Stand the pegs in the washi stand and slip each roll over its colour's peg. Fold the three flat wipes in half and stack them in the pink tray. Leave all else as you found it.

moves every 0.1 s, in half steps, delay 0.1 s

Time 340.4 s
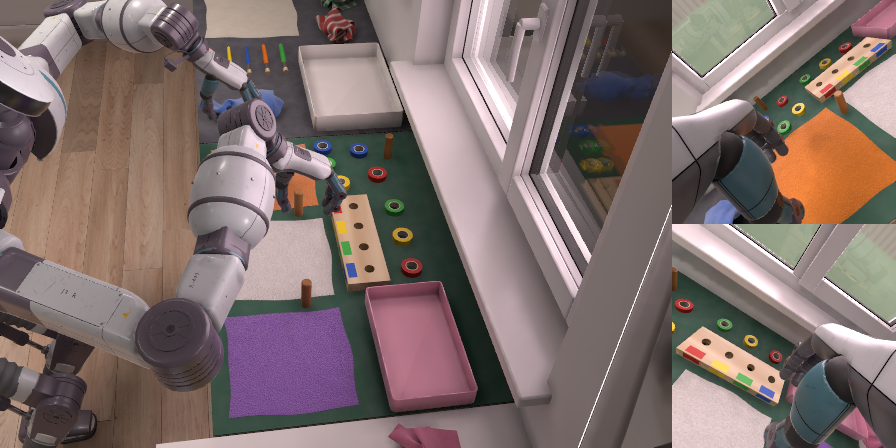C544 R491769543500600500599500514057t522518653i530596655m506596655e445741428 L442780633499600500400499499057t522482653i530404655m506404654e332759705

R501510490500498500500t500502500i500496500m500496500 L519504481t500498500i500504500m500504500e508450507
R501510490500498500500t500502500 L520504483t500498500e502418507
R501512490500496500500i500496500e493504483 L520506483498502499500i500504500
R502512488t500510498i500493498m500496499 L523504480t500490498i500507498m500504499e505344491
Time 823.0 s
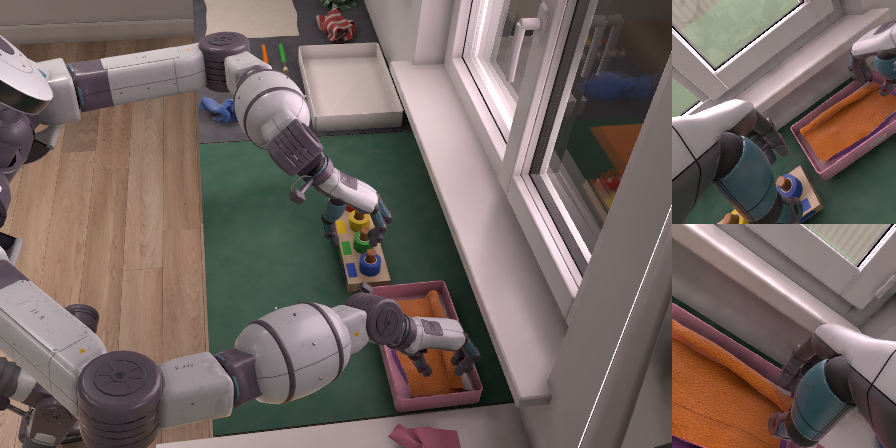C544 R558807471518598503597482516040t521528653i530588654m506588655e428740403 L515779530504600500400504494059t521482653i530402655m506402654e441743635

R484510499500500508500
R484514497500500508500
R488516498498500506500
R490520499498500506500
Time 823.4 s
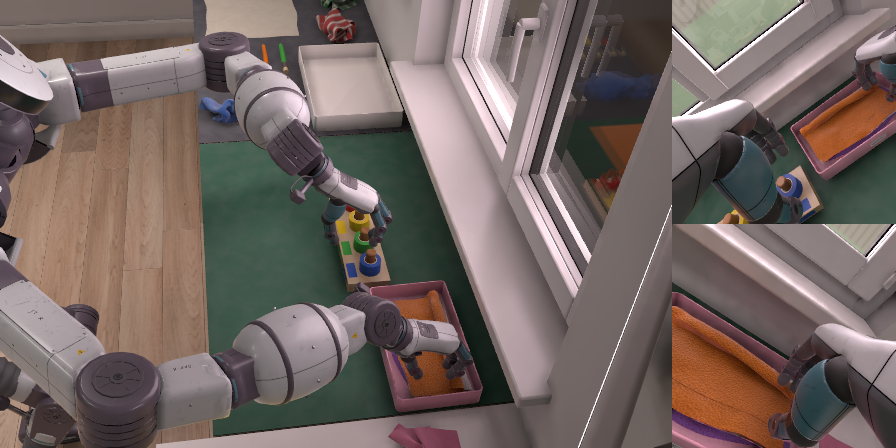C544 R555810470513599502598487516040t521528653i530588654m506588655e428741402 L515779530504600500400504494059t521482653i530402655m506402654e441743635

R492522500
R494522498499500504500
R498522499
R500520500
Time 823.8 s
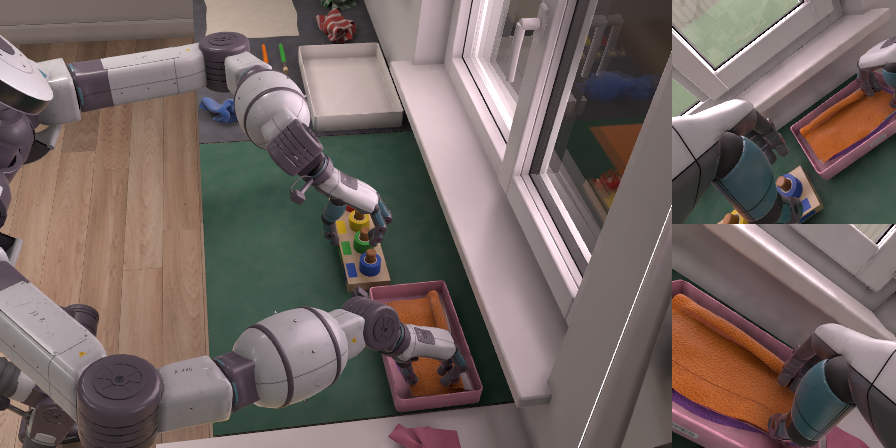C544 R554814470511599502598489516040t521528653i530588654m506588655e428742402 L515779530504600500400504494059t521482653i530402655m506402654e441743635

R500512500
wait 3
R500504500
R500506500
hold
hold
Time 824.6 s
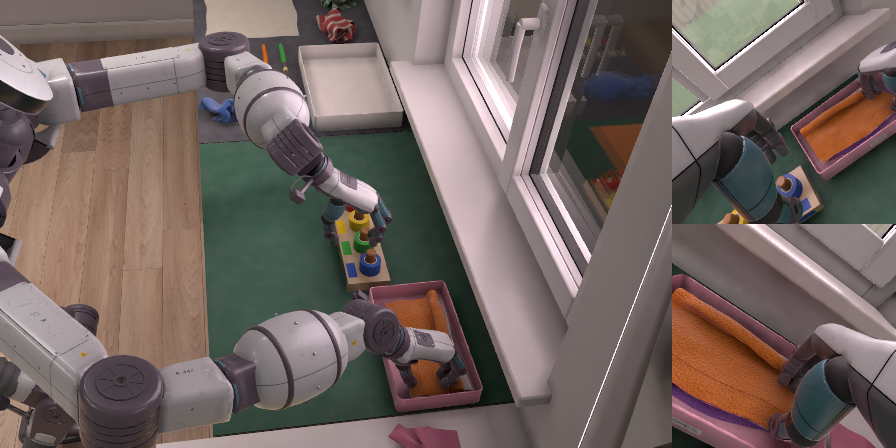C544 R553816470510599502598490516040t521528653i530588654m506588655e428743402 L515779530504600500400504494059t521482653i530402655m506402654e441743635

Ri501496501m499496501
hold
Ri500496501m500496501
Ri500496501m500496501
Ri500496500m500495500
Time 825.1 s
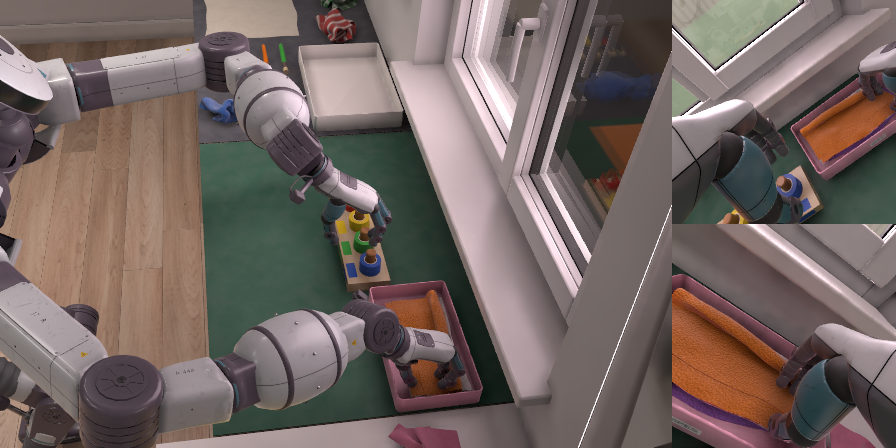C544 R553816470510599502598490516035t521528653i531583656m505584656e428743402 L515779530504600500400504494059t521482653i530402655m506402654e441743635

Ri500496500m500494500
Ri499495499m501494499
Ri499495500m501494499
Ri500495499m500493498
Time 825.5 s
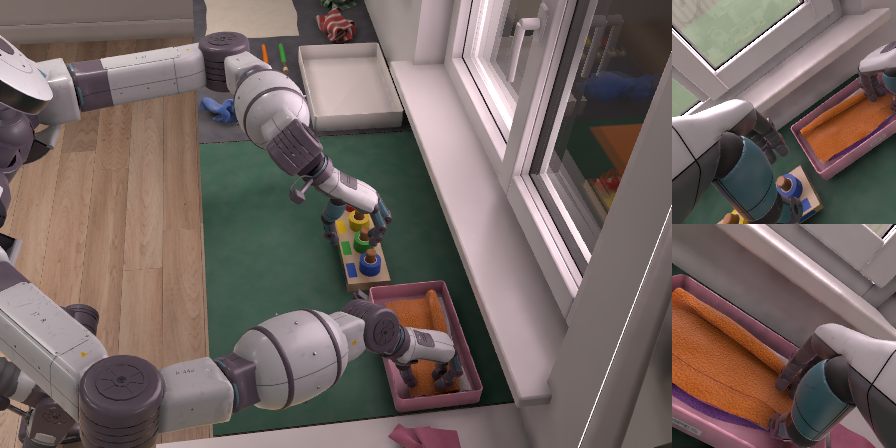C544 R553816470510599502598490516028t521528653i530577656m506576656e428743402 L515779530504600500400504494059t521482653i530402655m506402654e441743635

Ri500494499m500495499
hold
hold
hold
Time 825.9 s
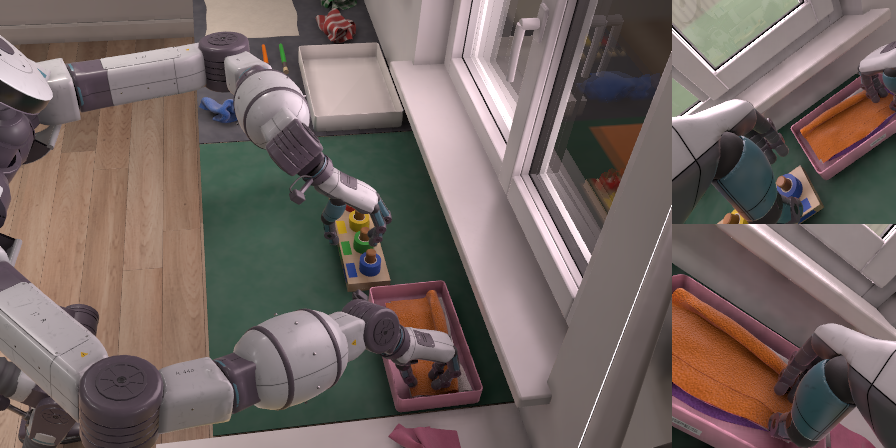C544 R553816470510599502598490516023t521528653i530571655m506572655e428743402 L515779530504600500400504494059t521482653i530402655m506402654e441743635

Ri500491497m500492496
hold
Ri500493497m501492496
Ri500497498m501495497
Ri500497498
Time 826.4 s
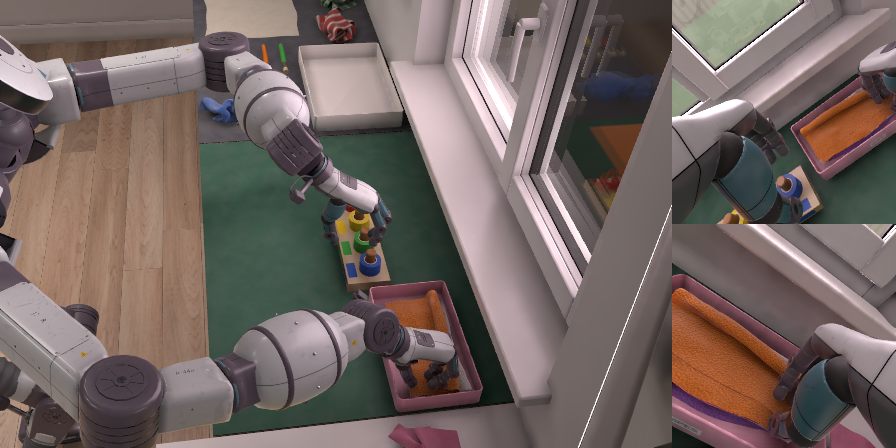C544 R553816470510599502598490516014t521528653i530562651m506563650e428743402 L515779530504600500400504494059t521482653i530402655m506402654e441743635

hold
Rm500500499
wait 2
R502498501t500508500i500521505m499519506e500492500
R501488502502500501500t500506501i500523505m499522507e500488500
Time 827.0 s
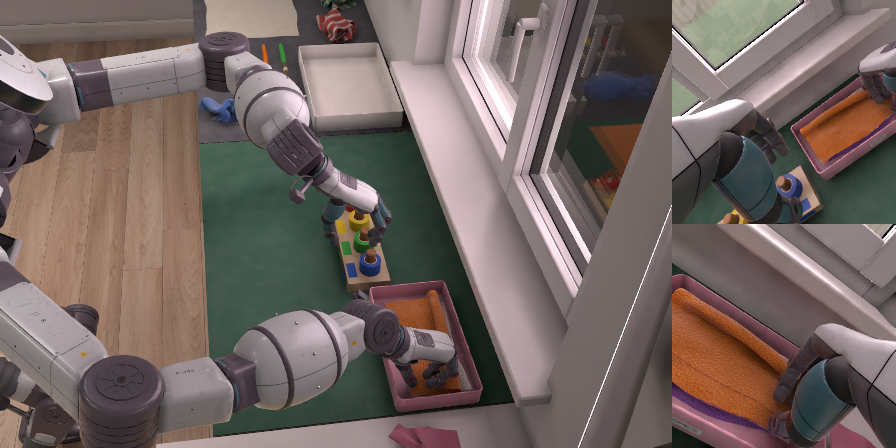C544 R553816470510599502598490516012t521529653i530561650m507562648e429742403 L515779530504600500400504494059t521482653i530402655m506402654e441743635

R501482504501500502500t500501500i500522503m499518504
R500480506499500502500t500492500i500514501m500515501
R498488514t500491500i500510500m500511500
R496494520499500502500t500493500
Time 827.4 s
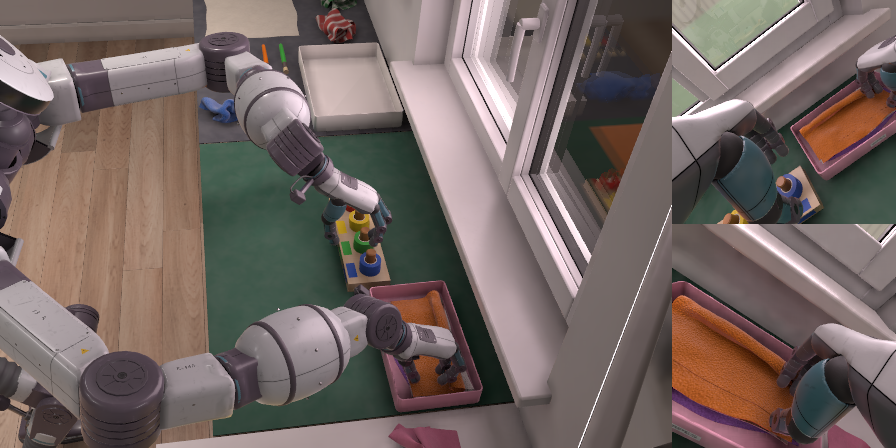C544 R553812472509600502598491516039t521529653i530589655m506588654e429741403 L515779530504600500400504494059t521482653i530402655m506402654e441743635

R495500522
R497500524
R495500524
R495500524
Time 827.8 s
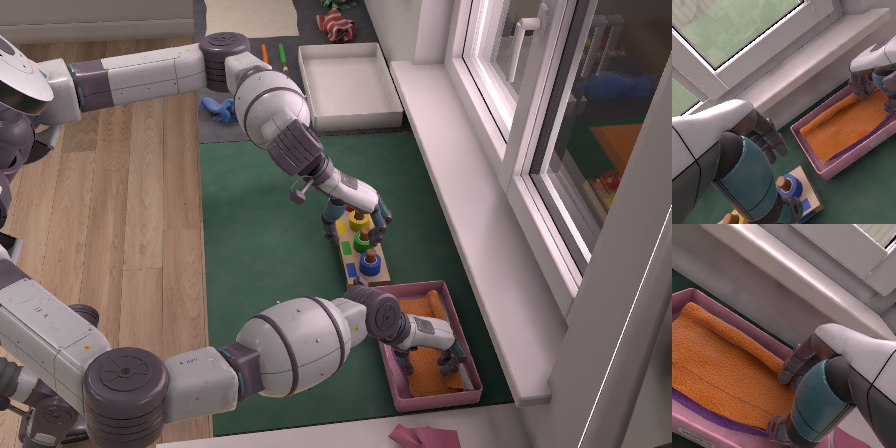C544 R553812476508600502598492516048t521524653i530592654m506592654e431741405 L515779530504600500400504494059t521482653i530402655m506402654e441743635

R495500524
R495500524499500502500e509494511
R495500522e509492511
R495500522e509494511
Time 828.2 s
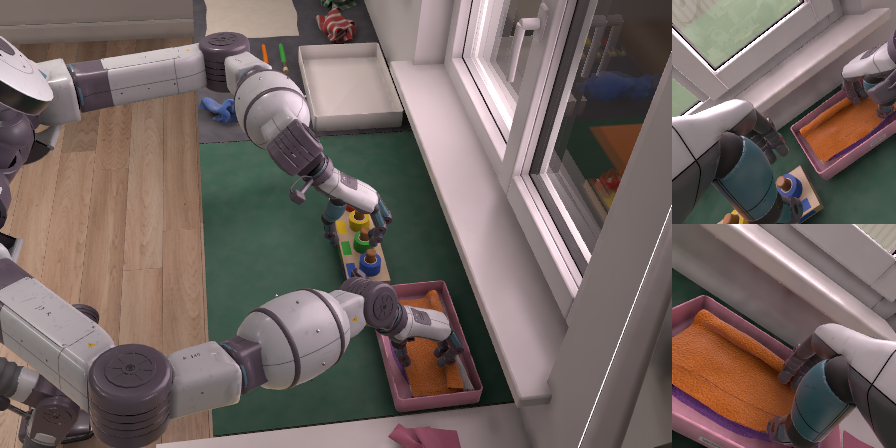C544 R551812481507600502598492516048t521524653i530592654m506592654e432740407 L515779530504600500400504494059t521482653i530402655m506402654e441743635

R495500522
R495500522
R497510516
R499516510499498502500
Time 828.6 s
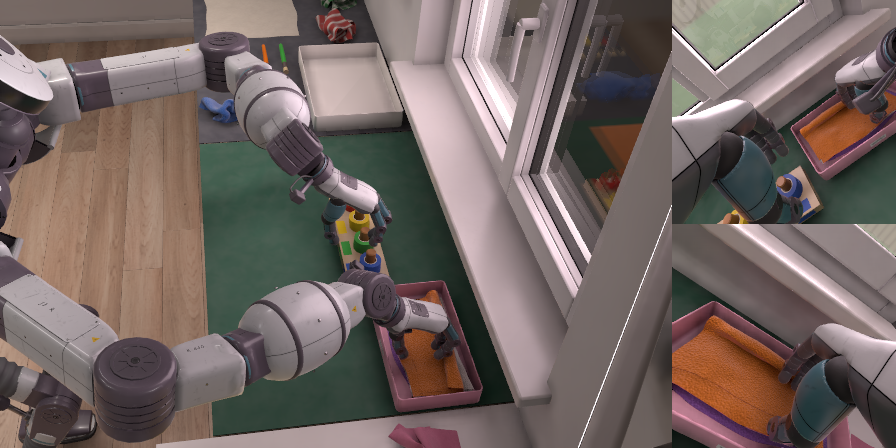C544 R550812486507600501598493516048t521524653i530592654m506592654e433740409 L515779530504600500400504494059t521482653i530402655m506402654e441743635

R499520504
R499518502500500500500
R500512500
hold
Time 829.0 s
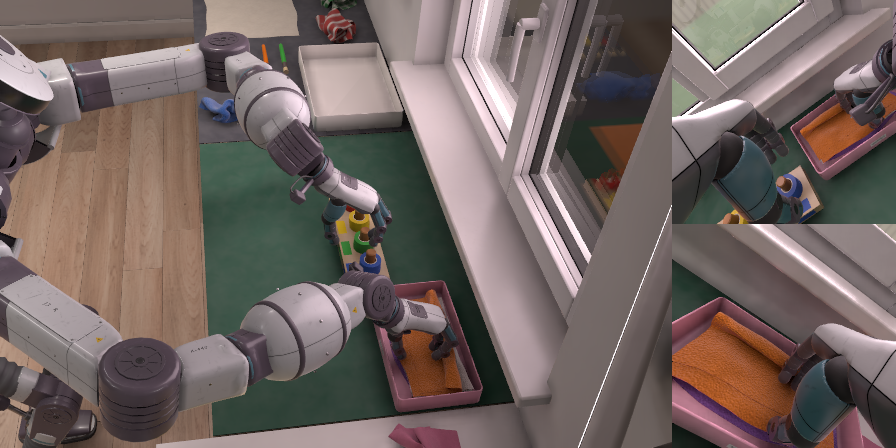C544 R550816487507600501598493517048t521524653i530592654m506592654e434742409 L515779530504600500400504494059t521482653i530402655m506402654e441743635

hold
Rt501500500
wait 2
Ri500496501m500496501
hold
Ri500496501m500496501
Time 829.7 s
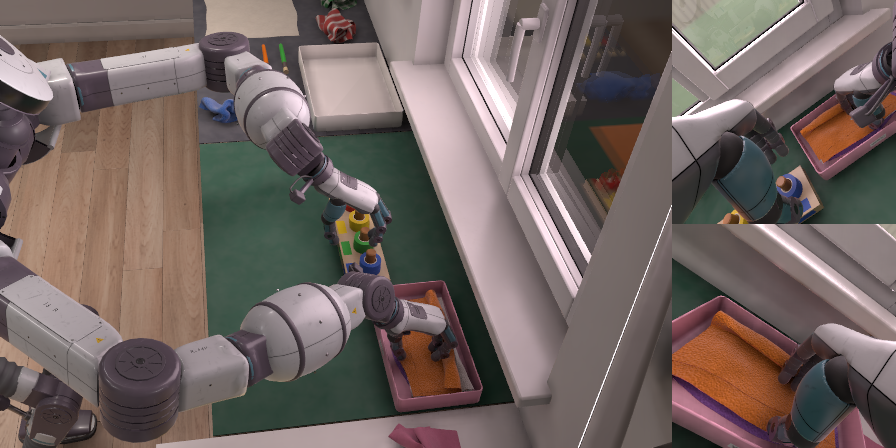C544 R550816487507600501598493517045t521524653i530589655m506589655e434742409 L515779530504600500400504494059t521482653i530402655m506402654e441743635

Ri500496500m500496501
Ri500496500m500495501
Ri500496500m500495500
Ri500496500m500494499
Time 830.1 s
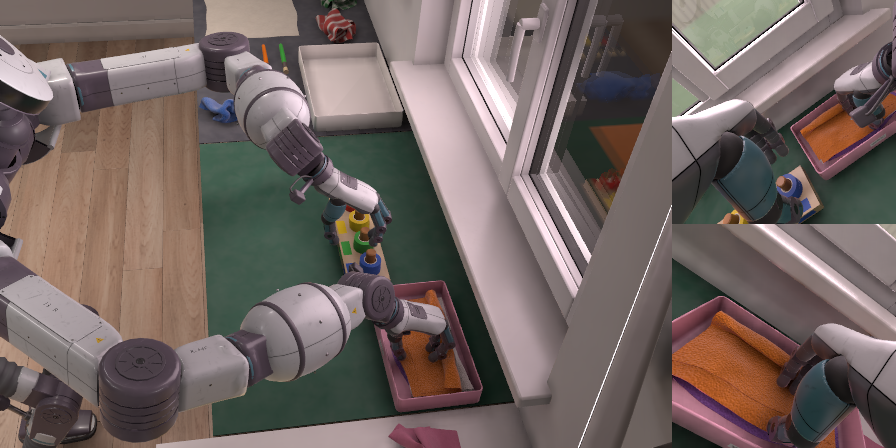C544 R550816487507600501598493517040t521524653i530585656m506584656e434742409 L515779530504600500400504494059t521482653i530402655m506402654e441743635

Ri500495500m500493499
Ri500495500m500494499
Ri500494499m500494499
Ri500494499
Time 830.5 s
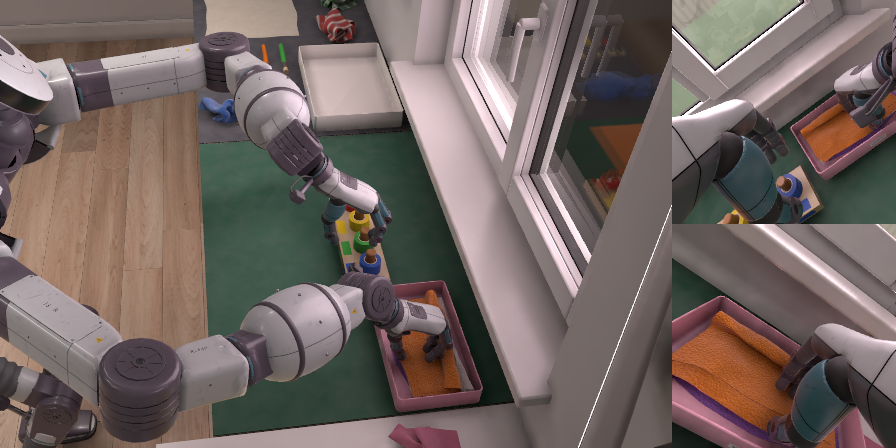C544 R550816487507600501598493517033t521524653i530578655m506576655e434742409 L515779530504600500400504494059t521482653i530402655m506402654e441743635

hold
hold
hold
R500496500501500498500t500509500i500509500m500509500
R499490504501500496500t500507500i500513500m500513500
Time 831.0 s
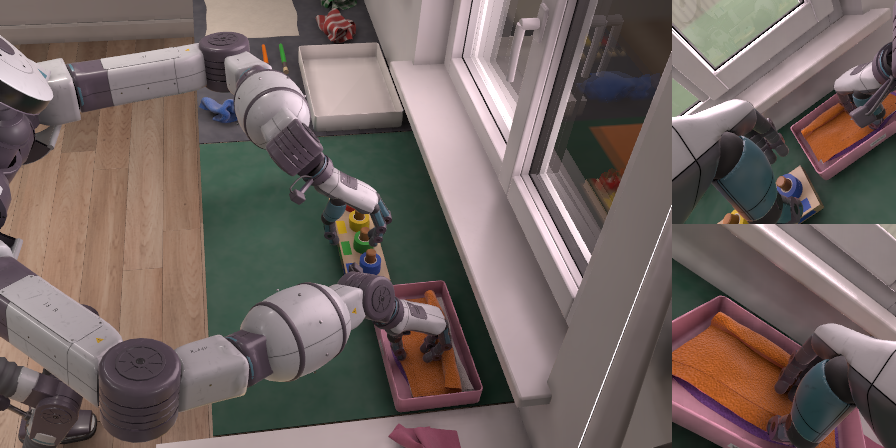C544 R550816487507600501598493517030t521525653i530575655m506575654e434742409 L515779530504600500400504494059t521482653i530402655m506402654e441743635

R500488508t500502500i500514500m500514500
R498490514t500493500i500511500m500511500
R499494518
R498498520499500502500t500495500e510492514
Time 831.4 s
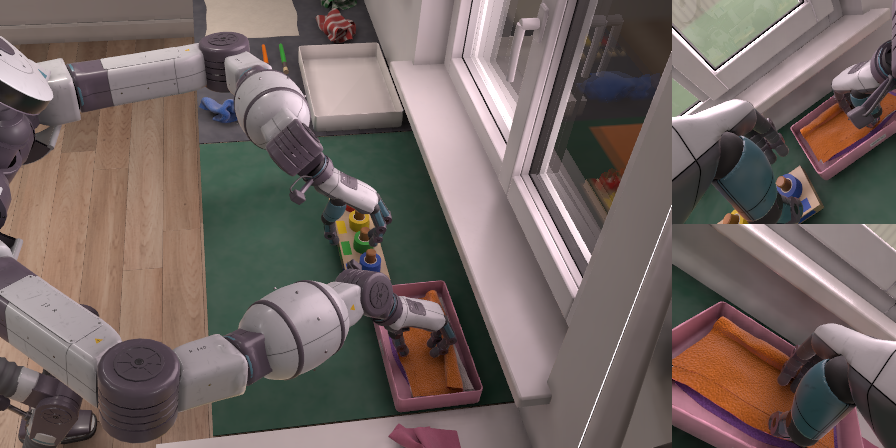C544 R550814489508600502598492517045t521526653i530591655m506591654e434741410 L515779530504600500400504494059t521482653i530402655m506402654e441743635

R496500520
R497500518499500502500
R497504516499500502500
R498510512499500502500
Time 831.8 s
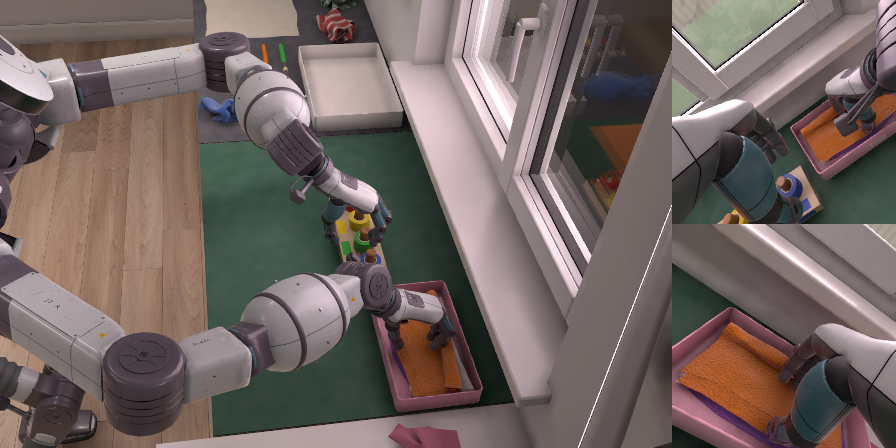C544 R549814493507600501598493517050t521523653i530593655m506593654e436740412 L515779530504600500400504494059t521482653i530402655m506402654e441743635

R500514506
R501514502
R500510500
hold
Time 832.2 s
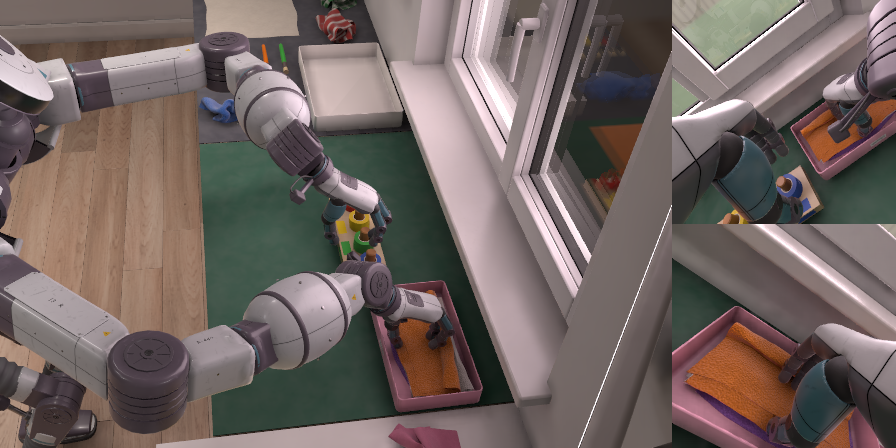C544 R549816494506600501598494517050t521523653i530593655m506593654e436742413 L515779530504600500400504494059t521482653i530402655m506402654e441743635

hold
Rt501499500
Ri500494500m500495500
Ri500496501m499496501
Ri500496500m500496501
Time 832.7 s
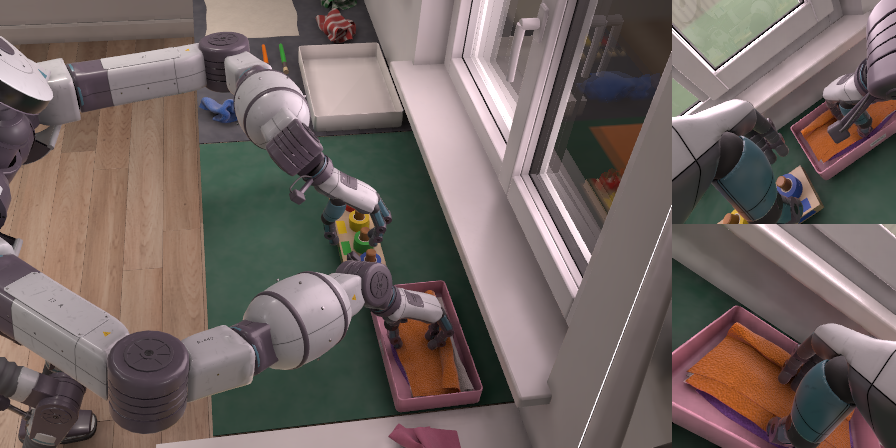C544 R549816494506600501598494517046t521523653i530589655m505590655e436742413 L515779530504600500400504494059t521482653i530402655m506402654e441743635

Ri500496500m500496501
Ri500496500m500496501
Ri500496500m500495500
Ri500496501m500494500
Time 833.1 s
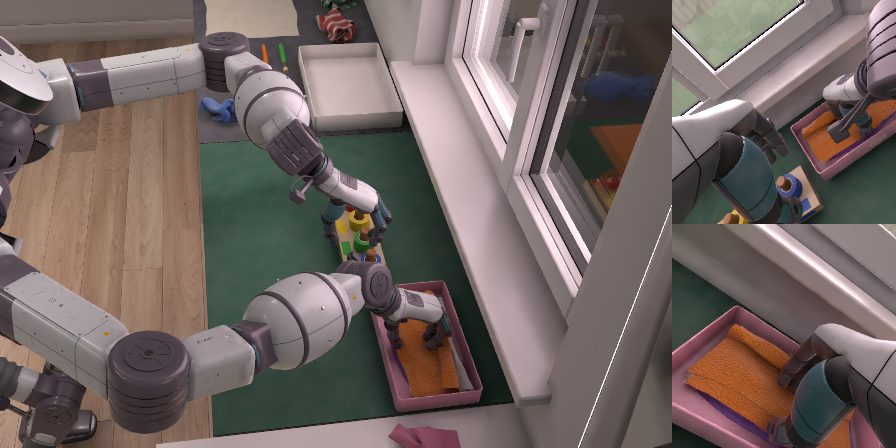C544 R549816494506600501598494517042t521523653i530585655m505585656e436742413 L515779530504600500400504494059t521482653i530402655m506402654e441743635

Ri500496500m500494499
Ri500495500m500494499
Ri500494499m500494499
Ri500494499m500495499
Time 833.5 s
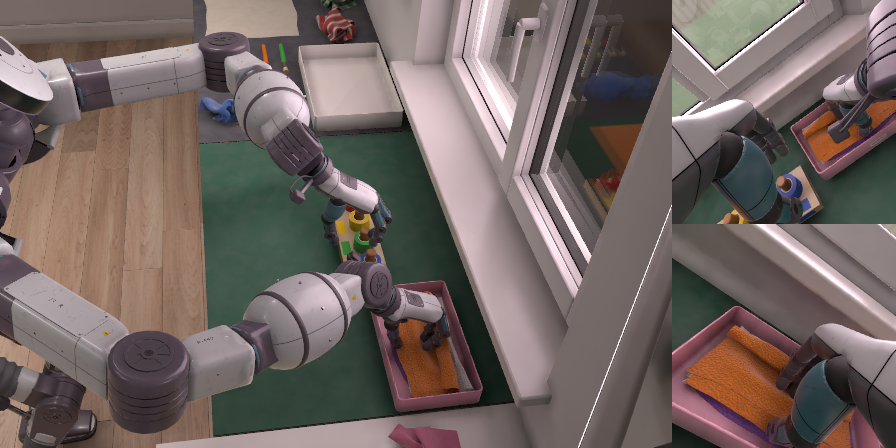C544 R549816494506600501598494517036t521523653i530579655m505578655e436742413 L515779530504600500400504494059t521482653i530402655m506402654e441743635

Ri500495499
hold
hold
hold
R500498500
